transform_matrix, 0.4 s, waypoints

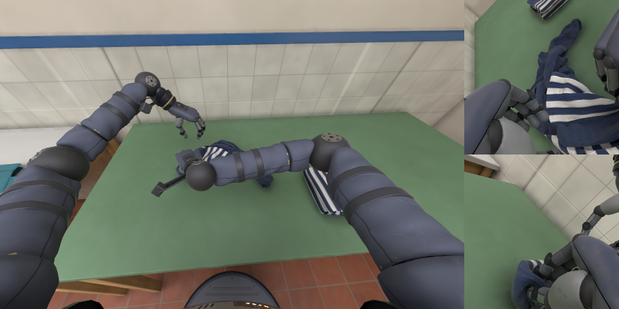R 489 169 68, 29 17 -94, 81 47 34, 0, tips 17 40 125, 23 56 127, 3 53 126, -12 47 122, -27 49 109. L 618 160 129, 0 0 -100, -1 100 0, 34, tips 15 -21 124, 21 -71 125, 4 -70 125, -12 -71 122, -28 -73 109. Head 0 46. Camera 131 0 520, 70 0 -72, 0 -100 0
right matrix: -0.501 0.815 0.292 0.489 0.866 0.471 0.170 0.169 0.001 0.338 -0.941 0.068; gripper: 0.000; thumb: 0.017 0.040 0.125; index: 0.023 0.056 0.127; middle: 0.003 0.053 0.126; ring: -0.012 0.047 0.122; little: -0.027 0.049 0.109
left matrix: -1.000 -0.014 0.002 0.618 -0.014 1.000 -0.004 0.160 -0.002 -0.004 -1.000 0.129; gripper: 0.034; thumb: 0.015 -0.021 0.124; index: 0.021 -0.071 0.125; middle: 0.004 -0.070 0.125; ring: -0.012 -0.071 0.122; little: -0.028 -0.073 0.109
head: -0.001 0.800

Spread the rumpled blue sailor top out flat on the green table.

right matrix: -0.502 0.815 0.292 0.489 0.865 0.472 0.170 0.170 0.001 0.337 -0.941 0.068; thumb: 0.019 0.075 0.107; index: 0.019 0.034 0.117; middle: 0.005 0.043 0.120
left matrix: -0.993 0.116 0.001 0.617 0.116 0.993 -0.005 0.141 -0.001 -0.005 -1.000 0.092; gripper: 0.028; thumb: 0.015 -0.026 0.124; index: 0.021 -0.067 0.125; middle: 0.004 -0.069 0.125; ring: -0.012 -0.070 0.122; little: -0.027 -0.072 0.109
